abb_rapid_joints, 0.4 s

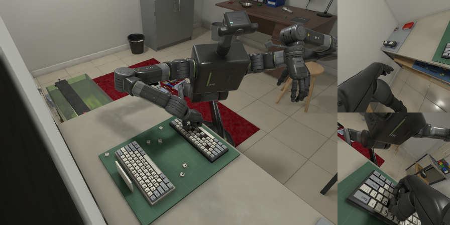R joints 127 64 -107 112 136 -79 -78, 407 -214 36, 0 0 -100, -50 87 0, 0, tips 18 36 107, 18 57 108, 6 43 74, -9 40 66, -21 39 59. L joints 145 47 -82 116 95 -99 70, 458 172 243, 0 0 -100, -100 0 0, 96, tips 15 12 123, 21 -106 124, 4 -106 125, -13 -107 122, -28 -104 102. Torso joints 118. Base. Camera 1112 -401 754, -75 9 -65, 13 99 -2
T_ROB_R: MoveAbsJ [127.3,64.5,-106.7,111.9,135.7,-79.3,-78.0], vmax, fine, tool0;
T_ROB_R: g_MoveTo 0.0;
T_ROB_R: Set_thumb [17.6,35.8,106.9];
T_ROB_R: Set_index [18.4,57.1,108.1];
T_ROB_R: Set_middle [6.3,43.3,74.3];
T_ROB_R: Set_ring [-9.4,39.8,65.9];
T_ROB_R: Set_little [-21.3,39.4,59.1];
T_ROB_L: MoveAbsJ [145.0,47.1,-81.5,116.4,95.0,-98.5,69.5], vmax, fine, tool0;
T_ROB_L: g_MoveTo 96.0;
T_ROB_L: Set_thumb [15.1,12.0,123.1];
T_ROB_L: Set_index [21.1,-105.7,124.2];
T_ROB_L: Set_middle [4.0,-106.2,125.3];
T_ROB_L: Set_ring [-12.5,-106.9,121.5];
T_ROB_L: Set_little [-28.1,-104.4,102.2];
Set_torso [117.6];
Set_base [0.0,0.0,0.0];

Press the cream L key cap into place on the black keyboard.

T_ROB_R: MoveAbsJ [126.9,64.4,-109.0,112.1,134.9,-77.4,-79.5], vmax, fine, tool0;
T_ROB_R: Set_thumb [17.6,38.4,106.0];
T_ROB_R: Set_index [19.5,51.0,107.3];
T_ROB_R: Set_middle [6.2,43.5,74.6];
T_ROB_R: Set_ring [-9.5,39.8,66.1];
T_ROB_R: Set_little [-21.2,39.4,59.3];
T_ROB_L: MoveAbsJ [144.9,47.0,-81.6,116.3,94.9,-98.4,69.5], vmax, fine, tool0;
Set_base [0.0,-0.1,0.0];
